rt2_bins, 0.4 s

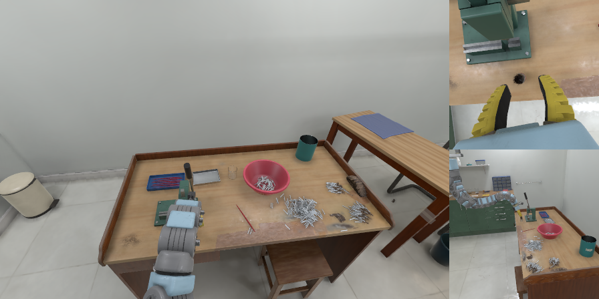R 758 68 883, 34 4 -94, 15 -99 1, 56. Base. Camera 305 -11 1630, 78 -10 -62, -13 -99 0

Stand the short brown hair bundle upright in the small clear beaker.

0 128 132 127 130 128 122 106 128 128 128
